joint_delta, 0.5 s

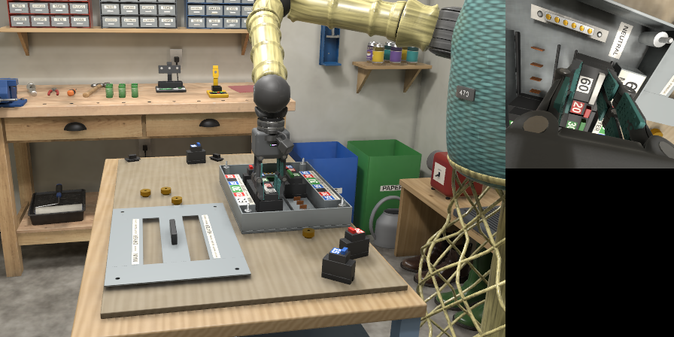R joints 103 41 59 118 -91 -66 -9, 626 -128 82, 0 0 -100, 99 -12 0, 34. Torso joints 748. Base. Camera 1054 1020 528, -30 -90 -31, -95 31 2

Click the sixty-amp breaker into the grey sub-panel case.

R495497495495494507500492 B500500500
